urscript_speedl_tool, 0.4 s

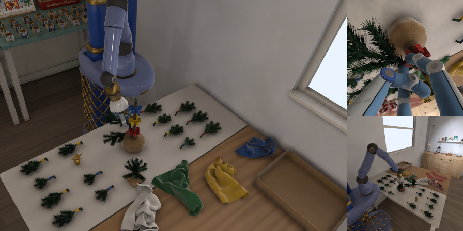R -102 1061 1042, 32 94 -11, 91 -34 -25, 16, tips 0 28 102, 10 3 148, -10 3 148. Base. Camera 1211, 9 68 72, 99 -13 0

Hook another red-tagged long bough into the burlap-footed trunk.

speedl(in_tool([-0.001, 0.001, 0.007, -0.01, 0.02, 0.01]), a=5)
rq_move(227)
set_thumb([0.000, 0.000, 0.000])
set_index([0.000, 0.000, 0.000])
set_middle([0.000, 0.000, 0.000])
set_base([0.000, 0.000, 0.000])
